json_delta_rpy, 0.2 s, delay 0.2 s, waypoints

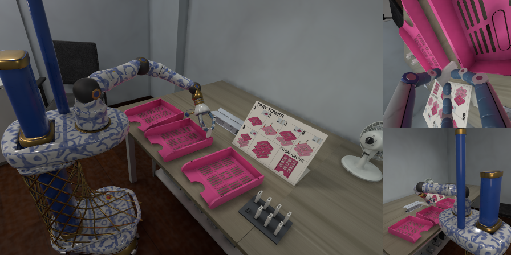R 645 -105 124, 6 -71 -70, 79 46 -40, 24, tips 0 -21 146, 14 9 145, -19 11 147. Base. Camera 46 -962 822, 41 72 -56, 89 -44 10

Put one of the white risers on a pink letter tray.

{"arm": {"position": {"x": -3.9, "y": 3.8, "z": -6.4}, "rotation": {"roll": -0.1, "pitch": -1.4, "yaw": 2.0}, "grip": 0.07, "thumb": {"thumb_x": 0.0, "thumb_y": 3.2, "thumb_z": -1.2}, "index": {"index_x": 0.4, "index_y": 0.4, "index_z": 0.2}, "middle": {"middle_x": 2.8, "middle_y": -4.4, "middle_z": -1.6}}, "base": {"forward": -0.1, "left": 0.4, "turn_left": 0.0}}
